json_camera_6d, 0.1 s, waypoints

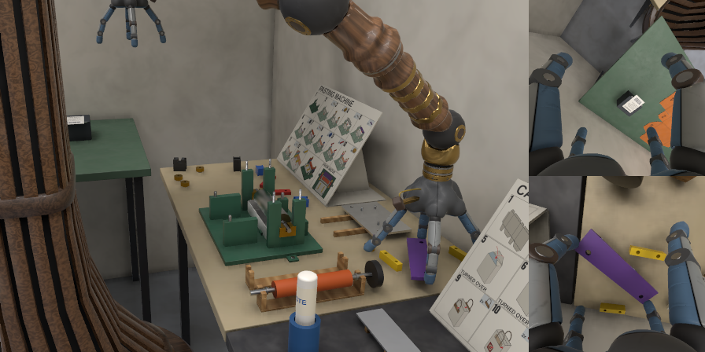R 354 169 1168, -2 94 35, 20 -34 92, 174, tips 0 -97 179, 123 0 175, 1 97 179, -116 0 177. L -472 -489 1898, -3 94 35, 31 34 -89, 195, tips 0 110 179, 110 0 179, 0 -110 179, -110 0 179. Base. Camera 605, 2 -94 -35
{"right": {"position": [0.354, 0.169, 1.168], "rotation": [-0.980, -0.087, 0.176, 0.196, -0.343, 0.919], "gripper": 0.174, "thumb": [0.000, -0.097, 0.179], "index": [0.123, 0.000, 0.175], "middle": [0.001, 0.097, 0.179], "ring": [-0.116, 0.000, 0.177]}, "left": {"position": [-0.472, -0.489, 1.898], "rotation": [0.952, -0.084, 0.296, 0.306, 0.341, -0.889], "gripper": 0.195, "thumb": [0.000, 0.110, 0.179], "index": [0.110, 0.000, 0.179], "middle": [0.000, -0.110, 0.179], "ring": [-0.110, 0.000, 0.179]}, "base": [0.000, 0.000, 0.000]}

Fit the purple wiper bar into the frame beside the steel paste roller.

{"right": {"position": [0.347, 0.152, 1.167], "rotation": [-0.980, -0.092, 0.176, 0.197, -0.337, 0.921], "gripper": 0.160, "thumb": [0.000, -0.084, 0.180], "index": [0.130, 0.000, 0.170], "middle": [0.001, 0.078, 0.181], "ring": [-0.116, 0.000, 0.177]}, "left": {"position": [-0.473, -0.489, 1.898], "rotation": [0.952, -0.086, 0.295, 0.306, 0.341, -0.889], "gripper": 0.195, "thumb": [0.000, 0.110, 0.179], "index": [0.110, 0.000, 0.179], "middle": [0.000, -0.110, 0.179], "ring": [-0.110, 0.000, 0.179]}, "base": [0.000, 0.000, 0.000]}
